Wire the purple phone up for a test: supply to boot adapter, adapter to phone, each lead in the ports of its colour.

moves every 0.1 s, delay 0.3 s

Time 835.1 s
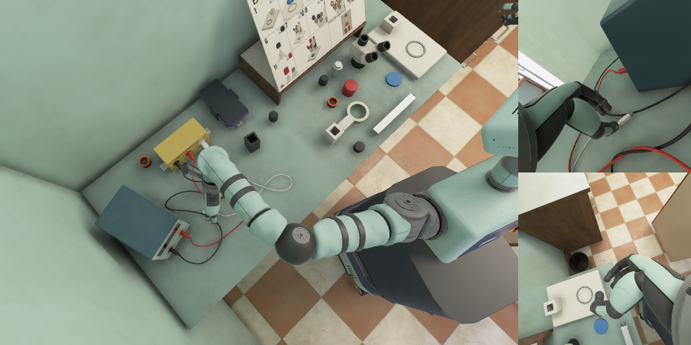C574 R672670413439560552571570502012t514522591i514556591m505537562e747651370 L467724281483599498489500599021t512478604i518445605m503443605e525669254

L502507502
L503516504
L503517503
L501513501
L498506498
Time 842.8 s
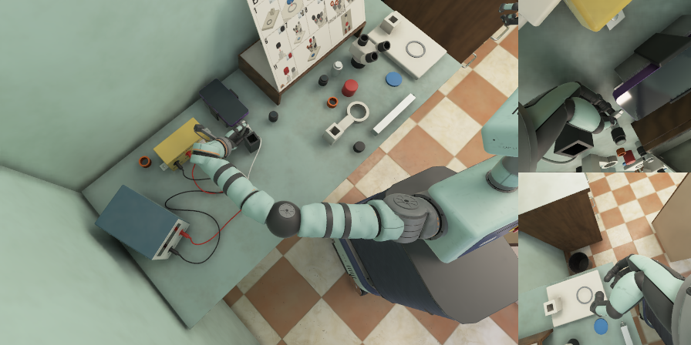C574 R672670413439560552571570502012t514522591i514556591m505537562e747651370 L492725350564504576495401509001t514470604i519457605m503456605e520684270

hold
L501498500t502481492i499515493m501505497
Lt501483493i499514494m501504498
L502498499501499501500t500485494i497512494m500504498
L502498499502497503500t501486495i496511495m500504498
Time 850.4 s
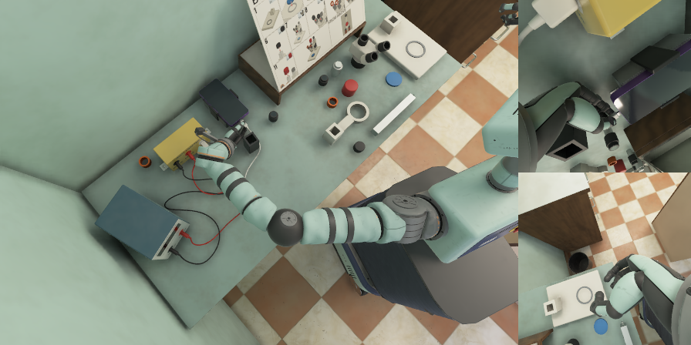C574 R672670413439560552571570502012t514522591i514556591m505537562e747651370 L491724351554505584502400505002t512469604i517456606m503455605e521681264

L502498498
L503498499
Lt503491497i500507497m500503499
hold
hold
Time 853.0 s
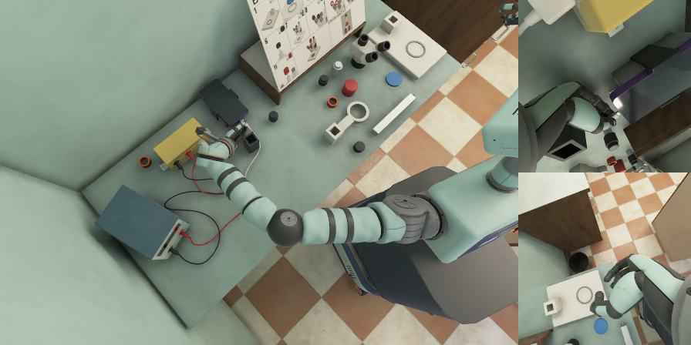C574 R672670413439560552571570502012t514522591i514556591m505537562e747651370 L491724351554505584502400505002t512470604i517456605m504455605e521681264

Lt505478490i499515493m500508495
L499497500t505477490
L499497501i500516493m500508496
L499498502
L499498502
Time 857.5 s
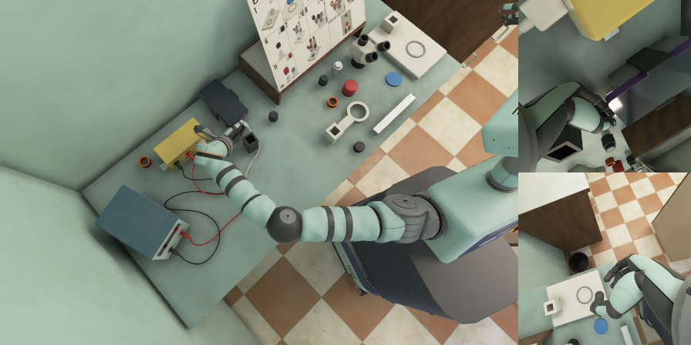C574 R672670413439560552571570502012t514522591i514556591m505537562e747651370 L490724353554505584502400505003t512470604i518455606m504454605e520682266

L505497497500500500500i499503499
L504497496t499498499
hold
Lm500500499
L502498499m500499500
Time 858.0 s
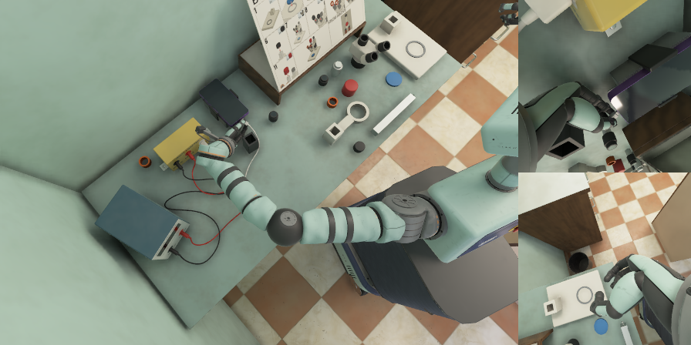C574 R672670413439560552571570502012t514522591i514556591m505537562e747651370 L491724352553505584502400505004t512471605i518454606m504454605e521681264

hold
Lm500501500
L502498499499500499500
L502498498497500497500
L502499497496500496500
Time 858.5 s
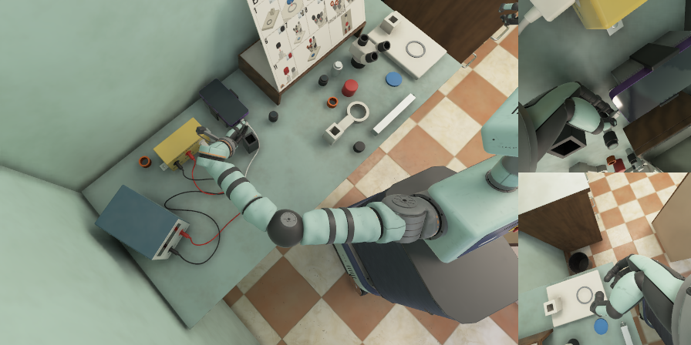C574 R672670413439560552571570502012t514522591i514556591m505537562e747651370 L491724352554505584501400505004t512471604i518454606m504454605e521680263

L502499497495500496500
L502498498496500497500
L502498498498500498500
hold
L502498499
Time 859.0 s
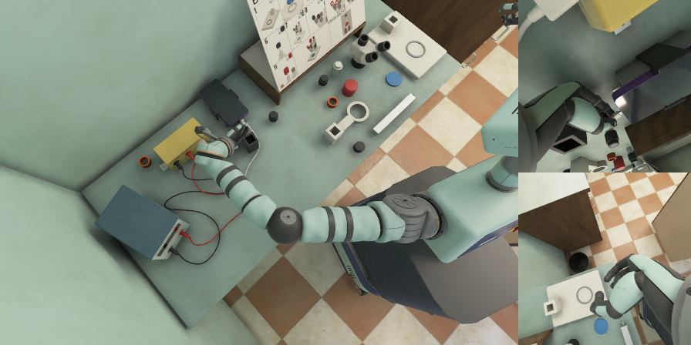C574 R672670413439560552571570502012t514522591i514556591m505537562e747651370 L492724351554507584495401512004t512471604i518455606m504454605e520681265

hold
hold
L502498500
hold
L503498500
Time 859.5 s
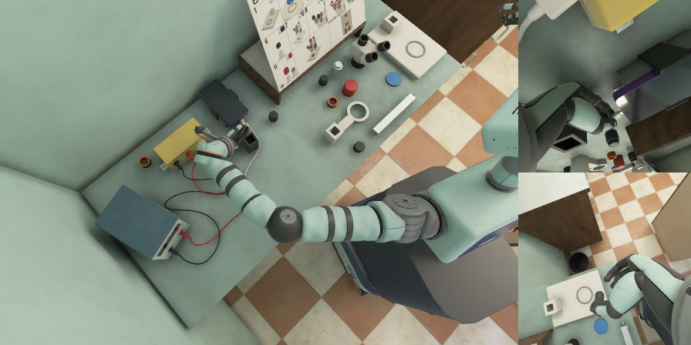C574 R672670413439560552571570502012t514522591i514556591m505537562e747651370 L492724351554508584494401513004t512471604i518455606m504454605e520681265

hold
L502498500
hold
hold
hold
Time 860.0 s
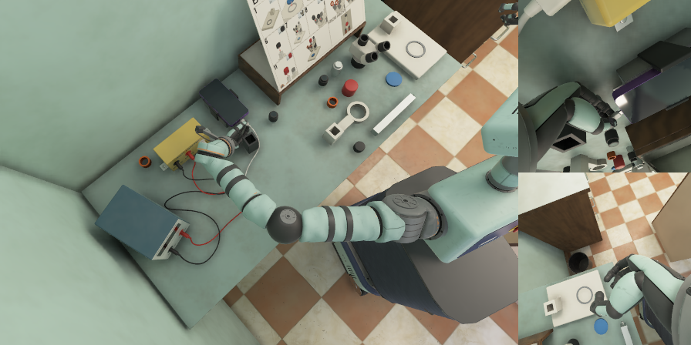C574 R672670413439560552571570502012t514522591i514556591m505537562e747651370 L492724351554508584494401513004t512471604i518455606m504454605e520681265

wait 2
L502498500
hold
L502498499
L502498499
hold
Lt499494499i500503499m500502499
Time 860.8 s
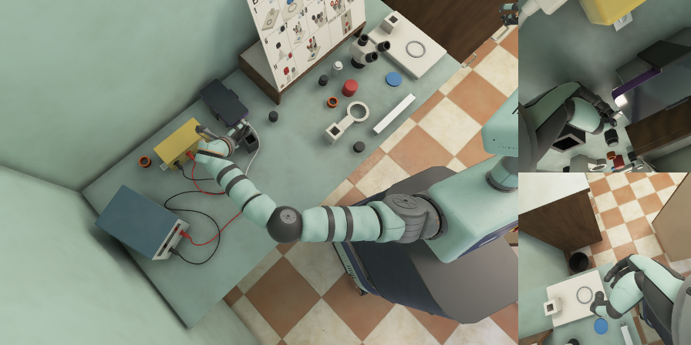C574 R672670413439560552571570502012t514522591i514556591m505537562e747651370 L492724351554508584494401513004t512471604i517455606m504454605e520681265

Lt498487496i500507497m500504498
Lt499481493i499511495m500506497
L500498499t500481492i499512494m500507496
L499498499i499512495
L499498499t500482493m501508497
L498498499500500500500t501480491i497513494m501509496
L498497500499500499500t501478490i497515493m501511495
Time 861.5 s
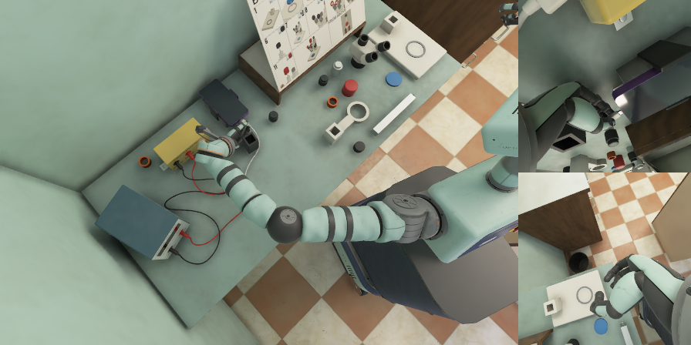C574 R672670413439560552571570502012t514522591i514556591m505537562e747651370 L492724351554508584494401513001t510469604i518456605m503454605e520681265

L499497501498500498500t503475488i498517492m501512494
Lt503481493i502514494m502509496
Lt503481492m502510495
Lt504478490i501516492m502511494
Lt503480491i502515493m501509495
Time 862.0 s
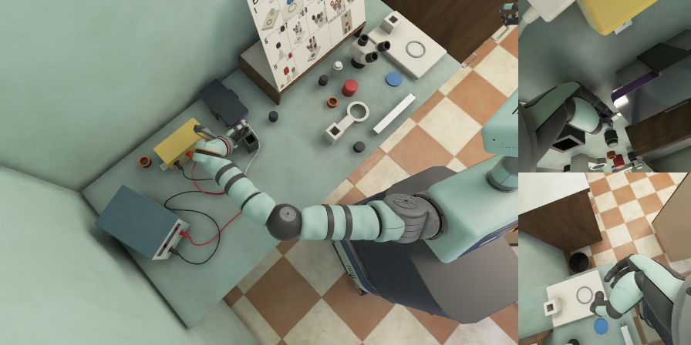C574 R672670413439560552571570502012t514522591i514556591m505537562e747651370 L491724351554508583492401515000t507468603i516456605m502454606e520682267

Lt504477490i502517492m502510495
L500497500t504476489m501511494
L499497501i498516492
L498497502
hold
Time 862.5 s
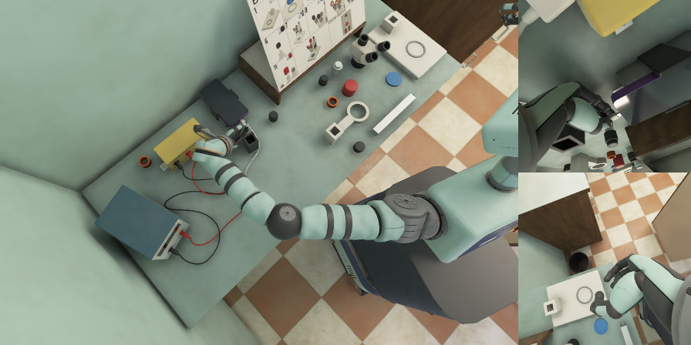C574 R672670413439560552571570502012t514522591i514556591m505537562e747651370 L491724351554508583492401515000t506468603i518457605m504453606e520682267

L498497501499500499500
L498497501
L499497501499499500500
L500497501t507478490i499517492m502513493
hold
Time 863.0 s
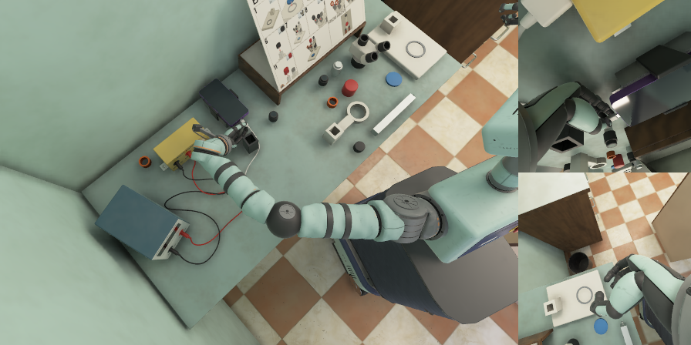C574 R672670413439560552571570502012t514522591i514556591m505537562e747651370 L490724352555509583491402516000t504467603i517456605m502453606e520683269

L500497501501500500500
hold
Lt509478490i498516492m504514492
L500496501502500501500t511472486i498520489m504516491
L500496501504502504500t511470484i498521488m504517490
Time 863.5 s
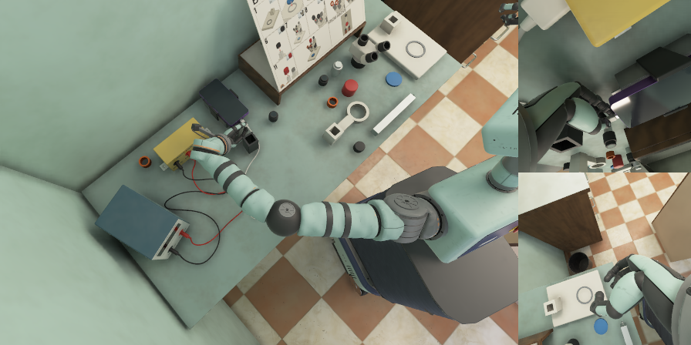C574 R672670413439560552571570502012t514522591i514556591m505537562e747651370 L490725352554509583491402517000t503467602i518457605m500453606e520683270

L500496501506503506500
L500496502508502506500i498522487
L500495502508502506500
L500494503508503507500t512473485m500517490
L500493503507502506500
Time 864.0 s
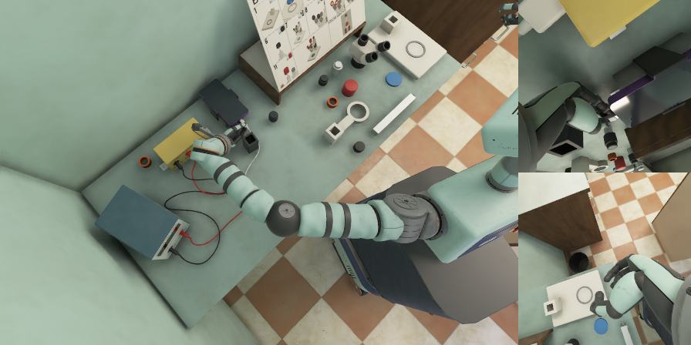C574 R672670413439560552571570502012t514522591i514556591m505537562e747651370 L490725352556508582496401513000t503465602i517457605m504452606e520684269

L500493502504501503500
Lt513474487i498523487m500518490
L501493502t514473485m499515492
hold
hold
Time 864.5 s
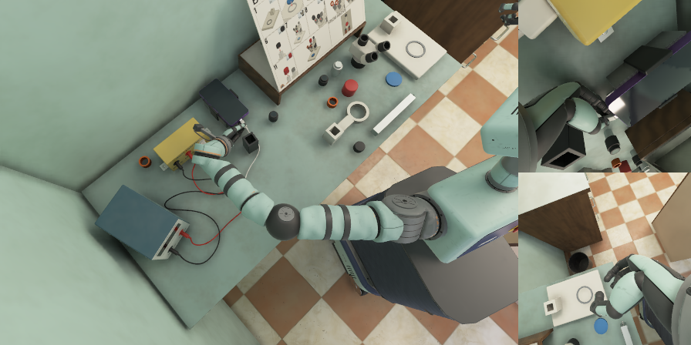C574 R672670413439560552571570502012t514522591i514556591m505537562e747651370 L489725352559505580505400503000t503464601i518456606m505451606e520684268

hold
L502494501t512478490i498520490m504514494
L503494500t511484494i499515493m504511495
L503494500t510489497i499513495m503510496
L503494500t509492498i499511495m501509496
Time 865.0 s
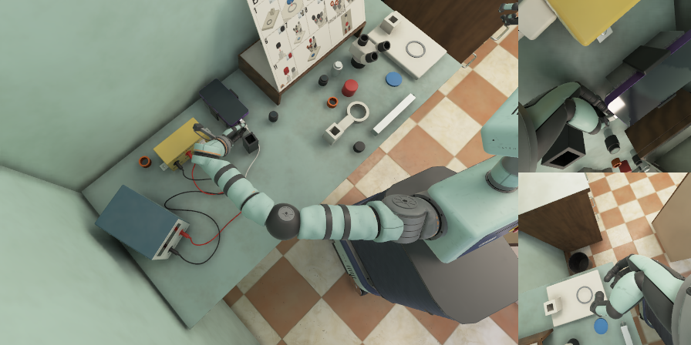C574 R672670413439560552571570502012t514522591i514556591m505537562e747651370 L489725353559505580505400502000t502464601i517456606m500451606e520684268

Lt508493499i499510496m500507497
Lt506494499i498510496m500506497
Lt505495499i498509497m501505498
Li498508497m501504498
Lt504495498
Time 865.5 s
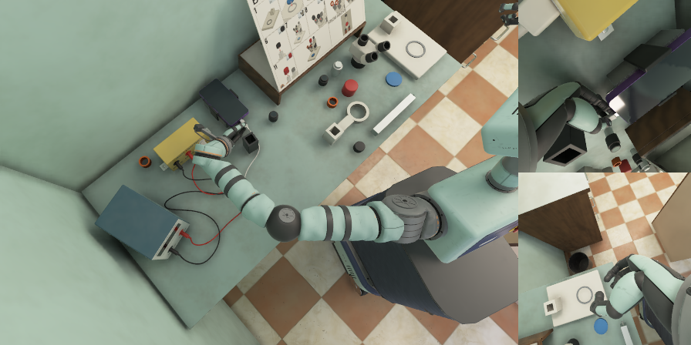C574 R672670413439560552571570502012t514522591i514556591m505537562e747651370 L490724352559505581505400502001t505467603i519454606m503452606e520683267

Lt504495499m500503499
Lt504495499i500507498
Lt504496499i500506498
Lt504497499
Lt504497500i500505498m500502499
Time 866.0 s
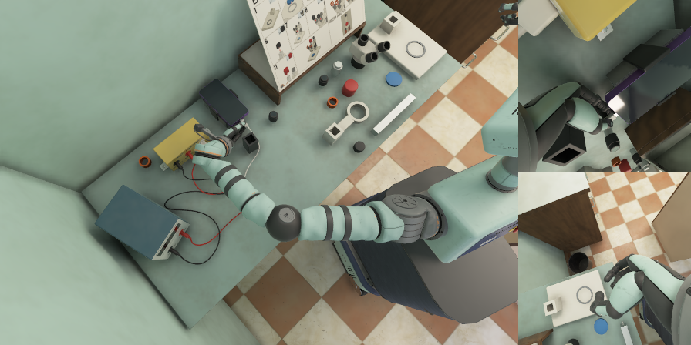C574 R672670413439560552571570502012t514522591i514556591m505537562e747651370 L490724352559505581505400502002t507469603i517454606m504453606e520683267

Lt503498500
Li500504499
L502497499
hold
L503497498t502498500
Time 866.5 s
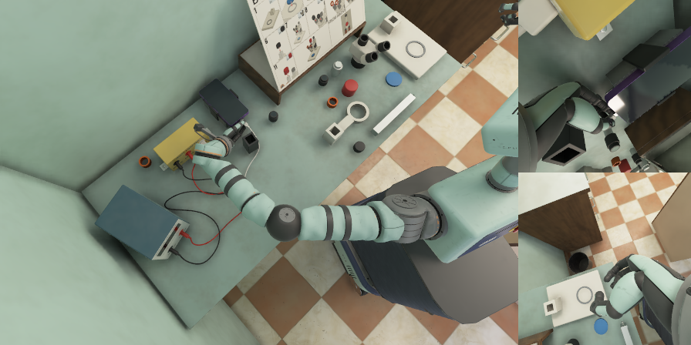C574 R672670413439560552571570502012t514522591i514556591m505537562e747651370 L490724352559505581505400502003t510470604i518454606m504453606e520683267

L504497497
L505497497
L504497497
Li499503499
hold
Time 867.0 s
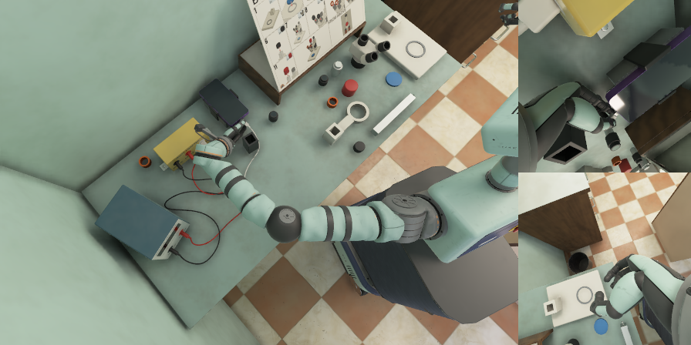C574 R672670413439560552571570502012t514522591i514556591m505537562e747651370 L491724352559504581505400502004t511471605i519454606m504454606e520683266

hold
L502488499499500501500t501495499i500504499
L502475499497499502500t499491497i500506498
L503461499490498506500t499490497
L505450500483496511500t500490497i499506498m500503500
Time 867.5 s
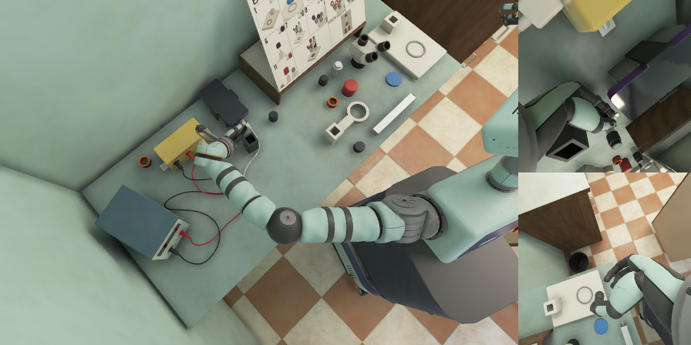C574 R672670413439560551571570502012t514522591i514556591m505537562e747651370 L491723351559505581505400502004t511471605i518455606m504454606e520682265

L508444501479495514500m500504499
L511442501477495515500t501489496
L519446503476494516500t501488496i499506498m500505498
L528456505475494516500t501487496i499507498
L532485505474493517500
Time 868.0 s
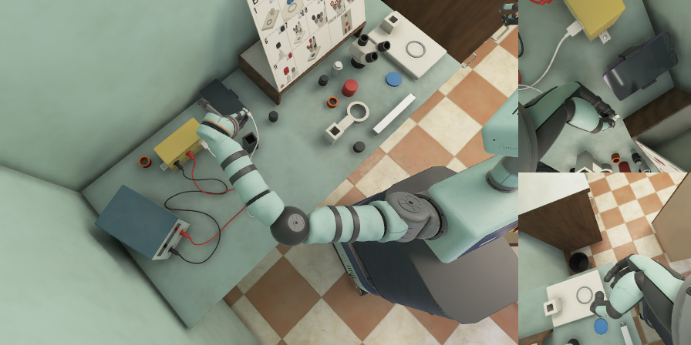C574 R672670413439560552571570502012t514522591i514556591m505537562e747651370 L493701351551537578521407530002t508469604i518456606m504452607e522672264

L531516506474493517500t502488496m500506497
L516538505474494516500t502489496
L501548503474495516500
L494551502475495515500t502490497i500505498
L492550502476494515500t502489496i500506498e508504540
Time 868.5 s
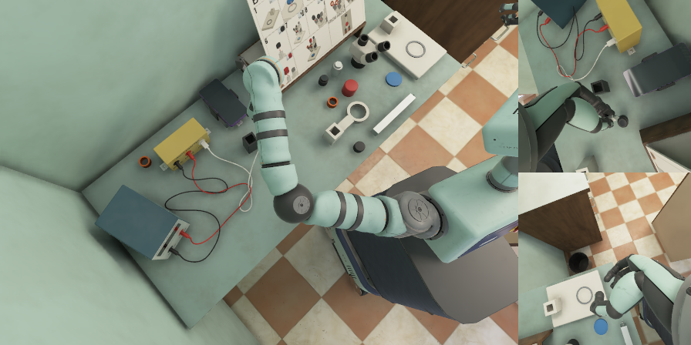C574 R672670413439560552571570502012t514522591i514556591m505537562e747651370 L506695353523581554538442572001t507468604i518457606m503452607e523665276

L493547502479495514500t502488496e511503542
L496542501482496512500e513506540
L498533500488497508500t502489496i499505498e510509530
L500520500495498504500e506508517
L500510498498500502500t503490497i499503498e502508509
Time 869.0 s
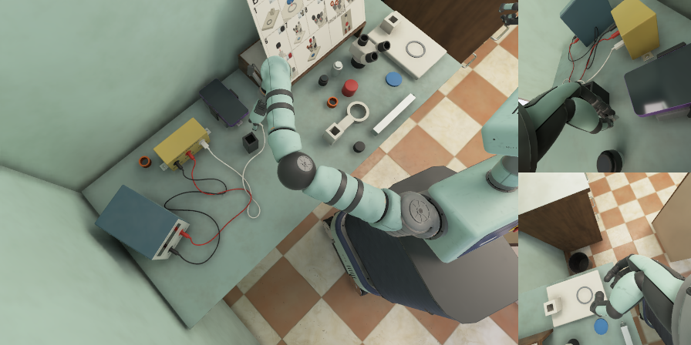C574 R672670413439560551571570502012t514522591i514556591m505537562e747651370 L501724354495599513539490591001t507468604i518457606m503452607e526667295

Lt504491498i500502500e501504503
L500499499500500500500
hold
L501499499m500504499
Lt502490497
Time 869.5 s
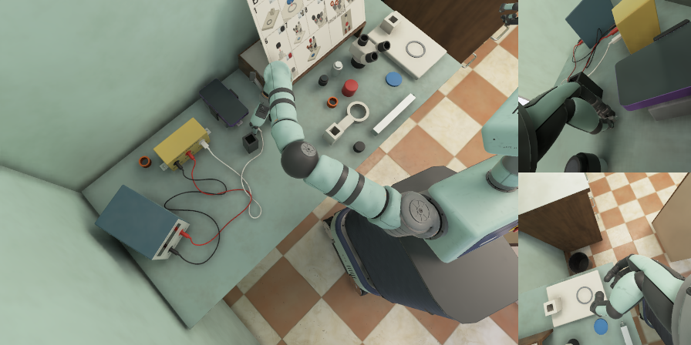C574 R672670413439560552571570502012t514522591i514556591m505537562e747651370 L501732354488599504538500593002t507470604i518458606m503453606e529670303

Lt501492498m500503499
Lt500497499i500501499m500501499
L500500499t500501500i500499500m500499500
Lt500501500i500498500m500498500
Lt500502500i500498500m500497500
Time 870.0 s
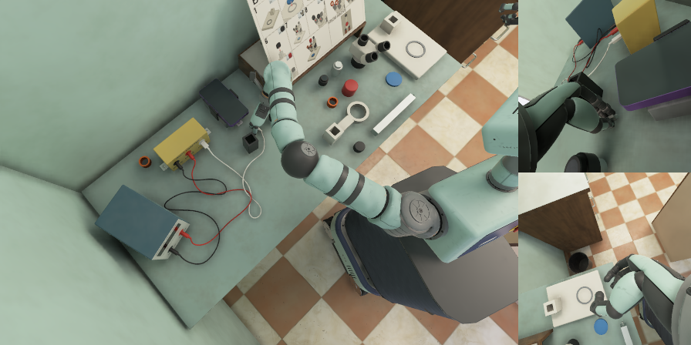C574 R672670413439560551571570502012t514522591i514556591m505537562e747651370 L501732354488599504538500593002t508470604i519457606m503453606e529670303

Lt500502500i500497500m500496500
Lt501505500i500493500m500493501
Lt503506500i500490500m500490501
Lt504505500i499492500m500490500
Lt503501500
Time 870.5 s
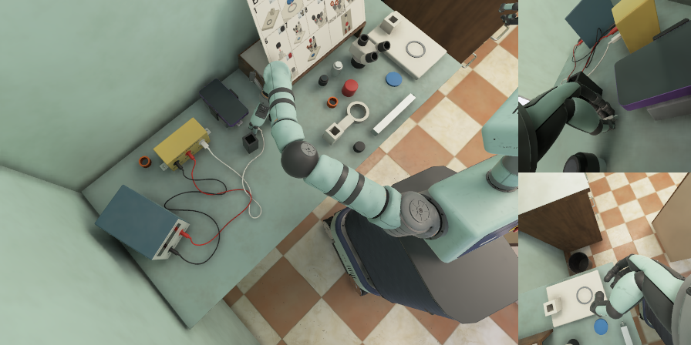C574 R672670413439560551571570502012t514522591i514556591m505537562e747651370 L500732354489599504538500593008t508473605i519454606m503451605e529670303

Lt502499500m501495500
hold
Lt501499500m500499501
Lm500501501
hold
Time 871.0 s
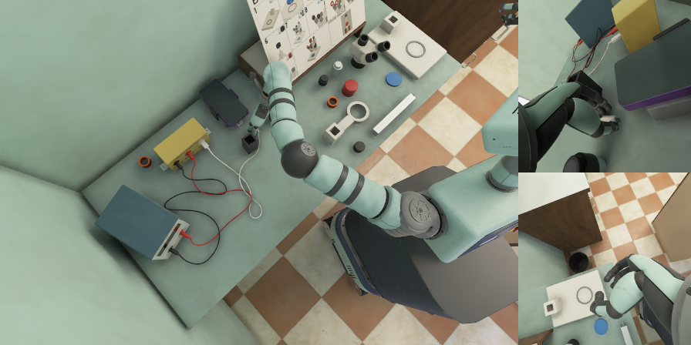C574 R672670413439560551571570502012t514522591i514556591m505537562e747651370 L500732354489599504538500593021t512477605i518445606m504441605e529670303

L501499499m500502500
Lm500502500
Lm499503500
L501499499501502500500
L501499498501505501500m500503500
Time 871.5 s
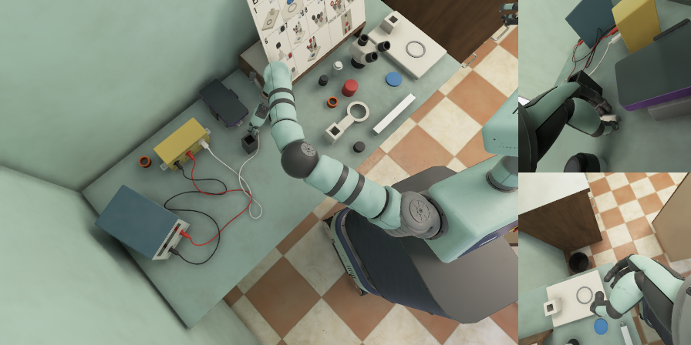C574 R672670413439560552571570502012t514522591i514556591m505537562e747651370 L501732354489599504538500593021t512477605i518445606m504442605e529670303

L501499498501509501500m500502500
L502499498501511501500
L502499497501512501500
L502500497501513502500
L502500497501513502500m500499500
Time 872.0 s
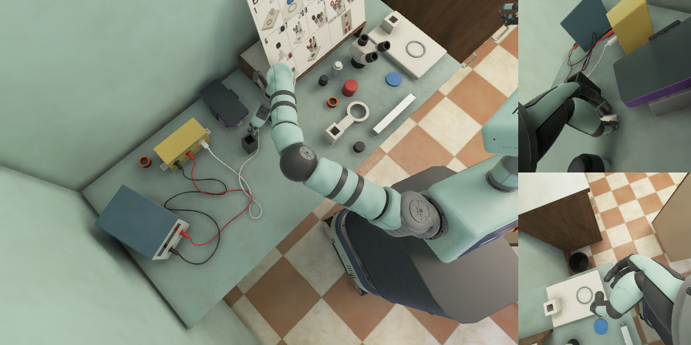C574 R672670413439560551571570502012t514522591i514556591m505537562e747651370 L501732353488599506547500588019t512477605i518445606m503446605e528670301

L502500498501511501500m500498501
L501500498501508500500m500497501
L501500498501505500500
Lm500496502
Lm500495502
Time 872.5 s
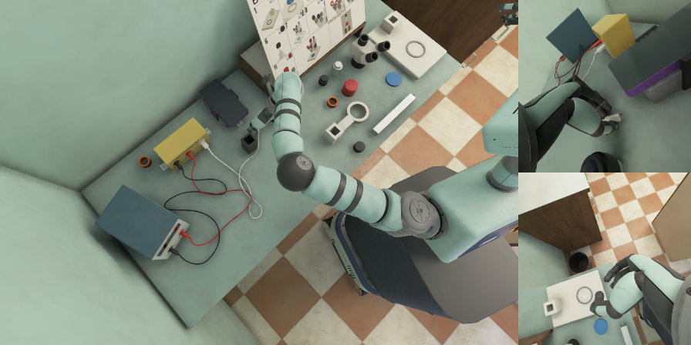C574 R673670413439560552571570502012t514522591i514556591m505537562e747651370 L502732353487599511565500576018t512476605i518445606m503447604e526668295

L500500499500500500500
Lm499494502
Lt500496500i500505500m500500502
Lt500494500i500506500m500503501
L501500499i500507500
L502500499t500494500i500507500m500504501
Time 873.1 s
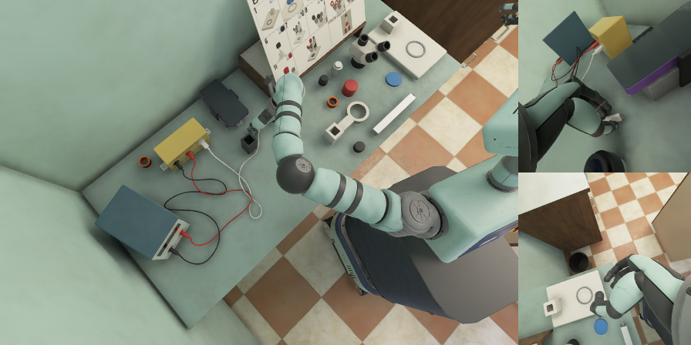C574 R673670413439560551571570502012t514522591i514556591m505537562e747651370 L502732353487598512568500574018t512476605i518445606m504447604e525668293

Lt500495500i500507500m500505501
Li500507499m500505500
L501501500t501497499i500504499m500501500
L501501500t501490496i499506497m500501498
Lt502483494i499509496m500503498
